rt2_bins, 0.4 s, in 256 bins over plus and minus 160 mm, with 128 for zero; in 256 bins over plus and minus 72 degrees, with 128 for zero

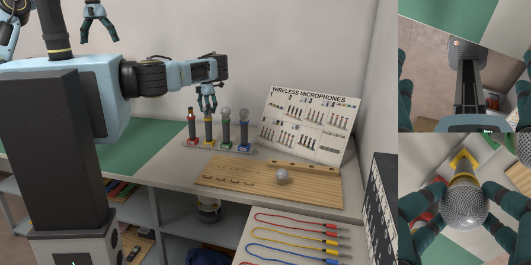R 574 -386 977, -1 0 -100, -90 -43 0, 32, tips 19 -24 130, 19 24 131, -19 24 131, -19 -25 131. L 482 38 1338, 0 0 -100, 0 -100 0, 112, tips 19 66 131, 19 -66 131, -19 -66 131, -19 66 131. Base. Camera -741 -406 1441, 91 5 -40, 2 -100 -6

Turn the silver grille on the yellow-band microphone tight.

0 127 128 128 128 128 87 215 128 128 128 128 128 128 128 128 128 128 128 128 128 128 128 128 128 128 0 128 128 128 128 128 128 128 128 128 128 128 128 128 128 128
